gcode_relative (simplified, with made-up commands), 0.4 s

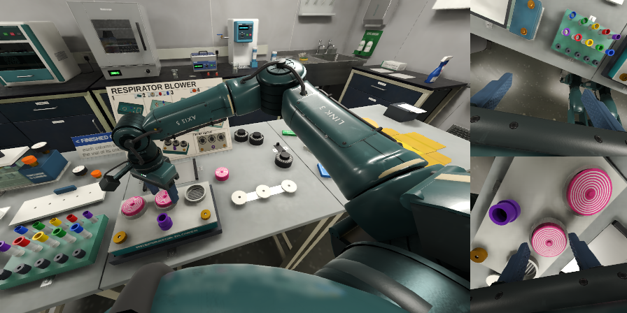R 434 30 97, 1 0 -100, 75 66 1, 62. L 373 424 265, 0 0 -100, 0 -100 0, 110. Base. Head -26 41. Camera 105 -36 476, 68 -33 -66, -43 -90 0

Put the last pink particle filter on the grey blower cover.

T1 G91 G1 X25.3 Y-76.7 Z11.4 A0.0 B0.0 C0.0 S69.1
